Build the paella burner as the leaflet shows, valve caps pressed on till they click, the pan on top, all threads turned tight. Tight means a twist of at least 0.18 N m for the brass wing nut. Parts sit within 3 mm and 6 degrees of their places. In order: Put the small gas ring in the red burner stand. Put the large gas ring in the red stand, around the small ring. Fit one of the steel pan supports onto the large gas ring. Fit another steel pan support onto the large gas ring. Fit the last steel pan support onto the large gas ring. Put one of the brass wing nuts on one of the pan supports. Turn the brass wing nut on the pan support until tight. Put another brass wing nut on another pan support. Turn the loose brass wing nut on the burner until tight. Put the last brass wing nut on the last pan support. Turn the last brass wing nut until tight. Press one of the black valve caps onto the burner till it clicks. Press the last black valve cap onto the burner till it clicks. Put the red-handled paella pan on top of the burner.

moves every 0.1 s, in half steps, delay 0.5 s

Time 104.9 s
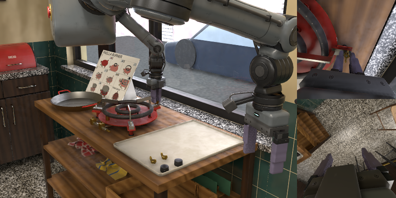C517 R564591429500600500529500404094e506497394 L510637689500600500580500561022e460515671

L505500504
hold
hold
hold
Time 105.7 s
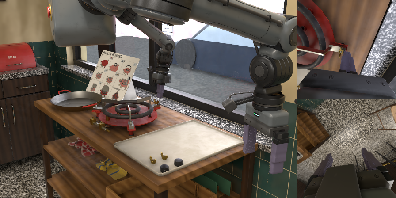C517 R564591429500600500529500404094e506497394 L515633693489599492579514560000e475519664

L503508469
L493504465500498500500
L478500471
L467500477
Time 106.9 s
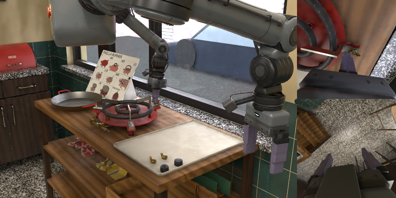C517 R564591429500600500529500404094e505497394 L508637684489599492579514560000e465518668

L541500513
L545500493
L539500475
L532500464
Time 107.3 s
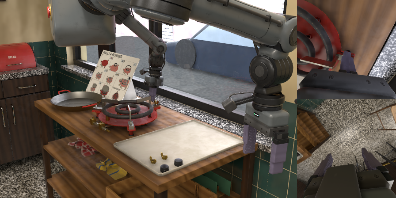C517 R564591429500600500529500404094e505497394 L506637694489599491578514560000e467520667

L522500455
L502500454e482482516
L483500465e469480521
L472500471e464484522
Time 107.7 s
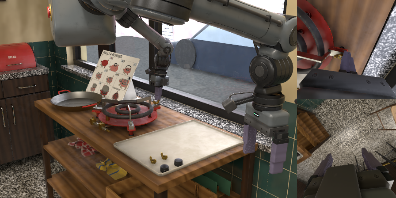C517 R564591429500600500529500404094e506497394 L513637694488599491578514561000e475522663

L459502484
L453502503
L458502522
L466500534
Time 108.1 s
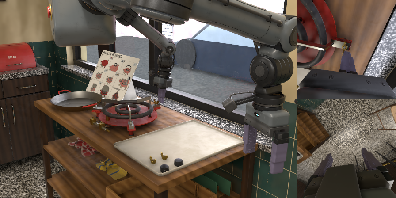C517 R564591429500600500529500404094e506496394 L516637686489599492578514560000e474521663

L478500545
L496498546
L516498537
L527500530
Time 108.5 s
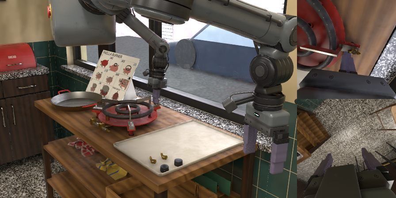C517 R564591429500600500529500404094e506496394 L507637685489599491579514560000e465518668

L537500518
L546500502
L542502481
L535500467
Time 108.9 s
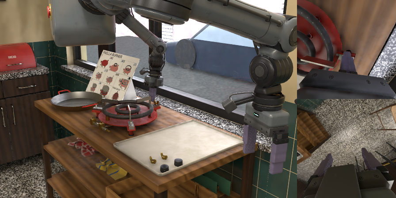C517 R564591429500600500529500404094e506496394 L505637692489599491578514560000e465518668

L525500458
L510500454
L487500460
L474500468
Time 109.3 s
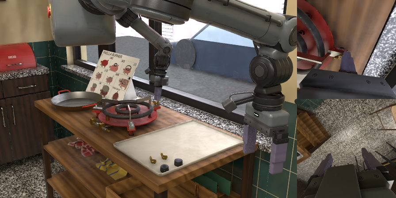C517 R564591429500600500529500404094e506496394 L513638694489599491578514561000e476522662

L463502482
L456502497
L457500517
L463500532
